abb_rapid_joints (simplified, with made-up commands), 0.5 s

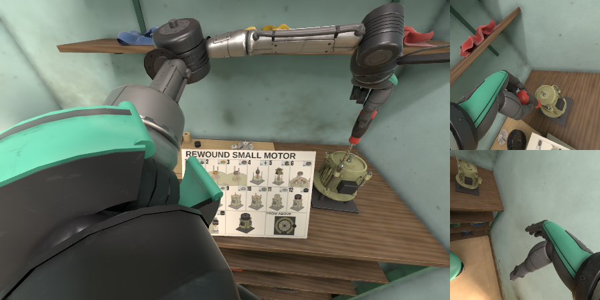R joints 113 105 -59 127 -72 100 -161, 258 -376 481, 0 0 -100, 99 14 0, 96, tips 15 -12 123, 21 106 124, 4 106 125, -13 107 122, -28 104 102. L joints 120 53 -104 108 68 -70 70, 542 182 390, 18 -5 -98, -97 -15 -17, 14, tips 15 -26 124, 16 -66 125, 7 -45 63, -10 -43 56, -22 -42 51. Torso joints 415. Base. Head 57 39. Camera 49 72 586, 42 65 -63, 84 -55 -1
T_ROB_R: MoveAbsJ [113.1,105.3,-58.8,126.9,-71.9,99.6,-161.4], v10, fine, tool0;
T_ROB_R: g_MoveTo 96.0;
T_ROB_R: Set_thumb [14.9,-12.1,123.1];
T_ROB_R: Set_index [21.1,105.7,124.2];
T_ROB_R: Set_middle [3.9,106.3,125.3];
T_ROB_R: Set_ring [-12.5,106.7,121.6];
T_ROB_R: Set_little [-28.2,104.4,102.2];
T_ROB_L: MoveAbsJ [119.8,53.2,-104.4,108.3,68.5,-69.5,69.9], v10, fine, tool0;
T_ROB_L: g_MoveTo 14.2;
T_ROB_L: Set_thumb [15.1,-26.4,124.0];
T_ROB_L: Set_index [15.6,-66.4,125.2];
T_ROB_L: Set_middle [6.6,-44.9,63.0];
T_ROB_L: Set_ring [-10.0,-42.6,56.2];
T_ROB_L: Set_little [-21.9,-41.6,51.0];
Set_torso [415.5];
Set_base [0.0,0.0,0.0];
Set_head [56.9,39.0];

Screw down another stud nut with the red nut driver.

T_ROB_L: MoveAbsJ [116.4,57.9,-101.3,105.6,79.7,-57.9,39.1], v40, fine, tool0;
T_ROB_L: g_MoveTo 0.0;
T_ROB_L: Set_thumb [21.1,-63.4,108.0];
T_ROB_L: Set_index [21.8,-29.5,107.2];
T_ROB_L: Set_middle [6.5,-45.2,63.4];
T_ROB_L: Set_ring [-10.1,-42.7,56.0];
T_ROB_L: Set_little [-21.5,-41.7,50.9];
Set_head [56.8,39.0];
